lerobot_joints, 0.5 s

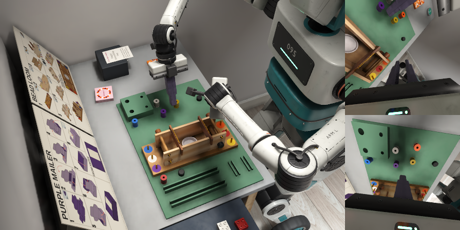R joints 105 47 -115 100 -68 61 -49, 467 -162 96, -2 32 -95, -100 -6 0, 0. L joints 89 25 -94 105 -63 60 -135, 323 -73 138, -34 -52 -79, -33 -72 61, 20. Torso joints 325. Base. Camera 758 681 1114, -20 -60 -78, -95 32 0
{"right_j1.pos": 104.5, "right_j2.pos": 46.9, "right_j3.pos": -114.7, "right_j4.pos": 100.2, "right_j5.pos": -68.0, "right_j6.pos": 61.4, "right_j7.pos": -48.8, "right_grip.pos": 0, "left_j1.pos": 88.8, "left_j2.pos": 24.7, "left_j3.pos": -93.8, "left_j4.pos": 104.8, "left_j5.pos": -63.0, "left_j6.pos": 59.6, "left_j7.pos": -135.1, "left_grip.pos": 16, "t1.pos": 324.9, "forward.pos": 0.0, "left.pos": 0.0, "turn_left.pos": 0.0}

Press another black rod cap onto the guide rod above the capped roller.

{"right_j1.pos": 106.4, "right_j2.pos": 47.2, "right_j3.pos": -114.1, "right_j4.pos": 102.2, "right_j5.pos": -67.4, "right_j6.pos": 62.7, "right_j7.pos": -46.9, "right_grip.pos": 0, "left_j1.pos": 85.7, "left_j2.pos": 35.6, "left_j3.pos": -95.2, "left_j4.pos": 105.6, "left_j5.pos": -51.4, "left_j6.pos": 57.5, "left_j7.pos": -122.9, "left_grip.pos": 7, "t1.pos": 325.0, "forward.pos": 0.0, "left.pos": 0.0, "turn_left.pos": 0.0}
